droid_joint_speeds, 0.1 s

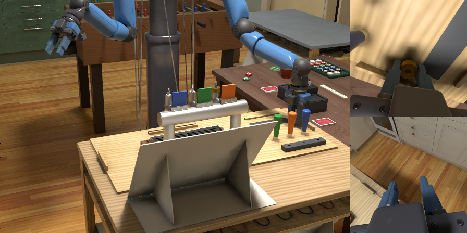R joints 44 -12 139 7 -78 -7, 392 -478 341, 63 -44 -64, -58 -82 0, 42. L joints 33 19 60 0 -79 -95, 462 467 32, 0 0 -100, -88 -47 0, 30. Torso joints 840. Base. Camera 2126 -322 838, -90 15 -41, 17 99 1

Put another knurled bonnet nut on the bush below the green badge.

[0.00, 0.01, -0.01, 0.00, 0.00, 0.00, 0.56, -0.22, -0.17, 0.70, 0.11, -0.53, 1.11, 1.00, 0.000, 0.000, 0.000, 0.00]
